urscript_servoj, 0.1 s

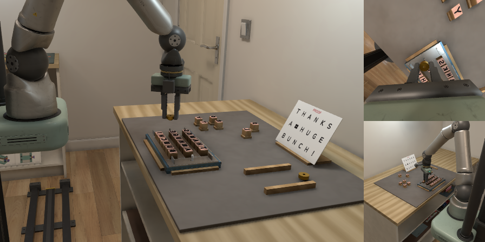R joints 44 23 27 121 -17 39 -68, 435 -152 88, 0 0 -100, 88 -47 0, 25. Torso joints 522. Base. Camera 140 -1156 411, 30 90 -31, 95 -30 3
servoj([0.7761, 0.4096, 0.4786, 2.1090, -0.2904, 0.6891, -1.1885])
rq_move(198)
set_torso([0.522])
set_base([0.000, 0.000, 0.0000])

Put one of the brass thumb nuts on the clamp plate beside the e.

servoj([0.7610, 0.4355, 0.4608, 2.1211, -0.3160, 0.6490, -1.1718])
rq_move(255)
